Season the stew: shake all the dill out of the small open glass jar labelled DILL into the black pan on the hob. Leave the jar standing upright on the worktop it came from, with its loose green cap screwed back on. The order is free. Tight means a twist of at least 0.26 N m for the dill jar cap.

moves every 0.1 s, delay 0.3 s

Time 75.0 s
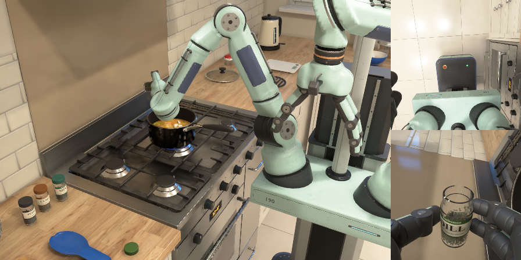C529 R461660633481515597509599487035t500471676i515528678m485529678e527579575 L568613451500600500413500549153t500592677i515409678m485409678e646575479

R503500501497503525500
R504500501498502523500
R505499501498502520500
R505500501498502519500
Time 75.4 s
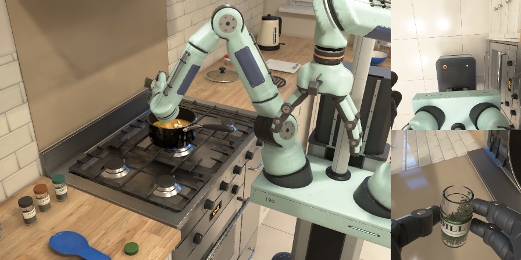C529 R461661634482512598467593482035t500471676i515528678m485529678e525580574 L568613451500600500413500549153t500592677i515409678m485409678e646575479

R505500501498502519500
R506500501499502519500
R506500501499502519500
R507500501499501519500
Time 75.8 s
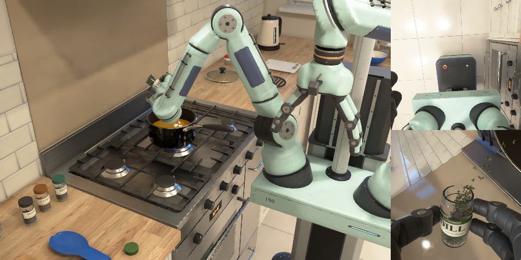C529 R463661634481509598440578481035t500471676i515528678m485529678e525580574 L568613451500600500413500549153t500592677i515409678m485409678e646575479

R507500501498501519500
R508500501498501518500
R508500501499501518500
R508500501499501518500
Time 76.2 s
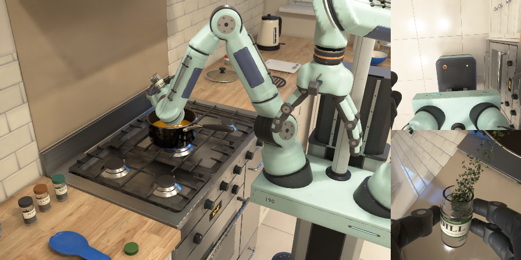C529 R465661634481506598423561482035t500471676i515528678m485529678e524581574 L568613451500600500413500549153t500592677i515409678m485409678e646575479

R508500501499501517500
R506500500499501513500
R504499500499500509500
R502499500500500506500
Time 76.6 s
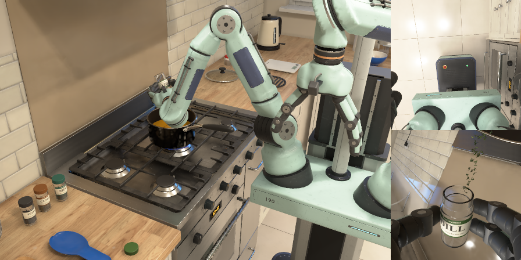C529 R469661635481503598408535482035t500471676i515528678m485529678e524581574 L568613451500600500413500549153t500592677i515409678m485409678e646575479

R502500500
hold
hold
hold
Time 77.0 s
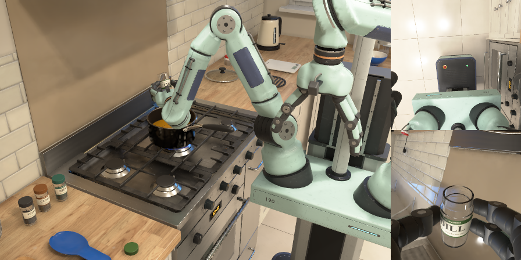C529 R470660635481501598404523482035t500471676i515528678m485529678e524581574 L568613451500600500413500549153t500592677i515409678m485409678e646575479

hold
R499498501
R497488504
R495482506
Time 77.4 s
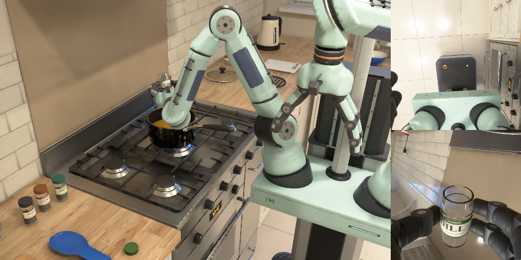C529 R471661635482501598404523482035t500471676i515528678m485529678e524581574 L568613451500600500413500549153t500592677i515409678m485409678e646575479

R500495502
R504511496
R500504498500500500500
R496489504
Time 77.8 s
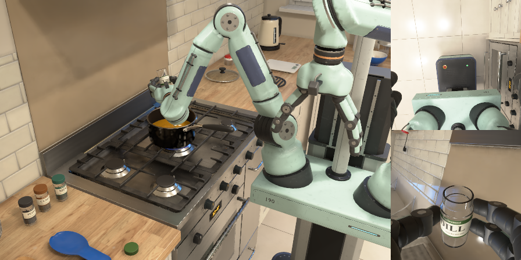C529 R469656637482502598404523482035t500471676i515528678m485529678e527580576 L568613451500600500413500549153t500592677i515409678m485409678e646575479

R500495502
R505510497
R500504497
R496489503
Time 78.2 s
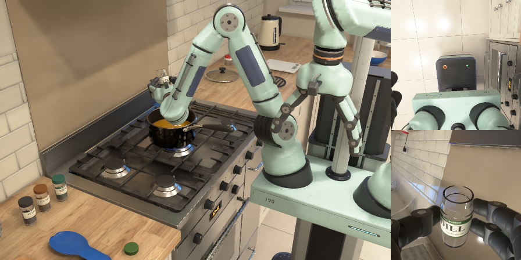C529 R469656637482502598404522482035t500471676i515528678m485529678e527580576 L568613451500600500413500549153t500592677i515409678m485409678e646575479

R500495502
R505512497
R503515494
R501507497
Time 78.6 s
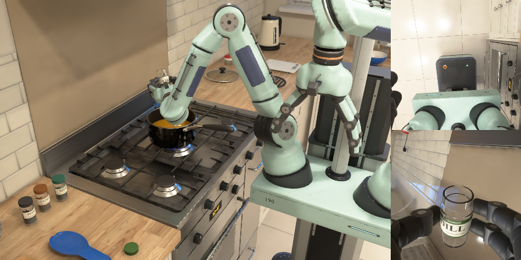C529 R469657636482502598404523482035t500471676i515528678m485529678e527580576 L568613451500600500413500549153t500592677i515409678m485409678e646575479

hold
hold
hold
hold
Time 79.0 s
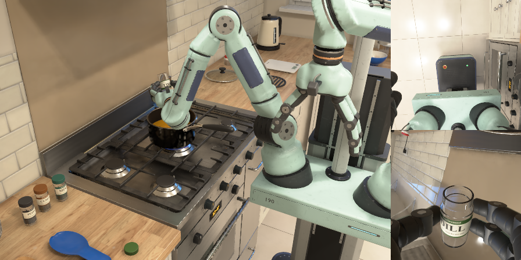C529 R470661635482501598404523482035t500471676i515528678m485529678e524581574 L568613451500600500413500549153t500592677i515409678m485409678e646575479

hold
hold
hold
hold
